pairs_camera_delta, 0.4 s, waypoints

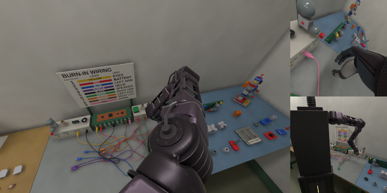R 113 180 771, -9 63 77, 98 -9 19, 23, tips 12 22 104, 20 57 105, 5 57 105, -8 34 56, -18 33 50. Base. Head -60 46. Camera 793, 0 -69 -72

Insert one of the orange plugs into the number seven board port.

position x=-96 y=+12 z=-11 rotation rx=+0.5 ry=-17.5 rz=-19.9 thumb thumb_x=+0 thumb_y=+0 thumb_z=+0 middle middle_x=+0 middle_y=+1 middle_z=+0 ring ring_x=+0 ring_y=+0 ring_z=+0 little little_x=+0 little_y=+0 little_z=+0 | base forward=+0 left=+0 turn_left=+0.0 | head pan=+0.1 tilt=+0.0
